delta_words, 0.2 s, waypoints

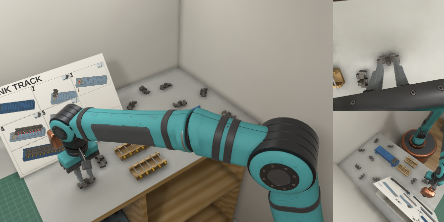R -265 781 625, 0 100 0, -72 0 -70, 24. Camera 824, 0 64 77, 100 0 0

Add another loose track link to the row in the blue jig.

R down 17 tipaway 0
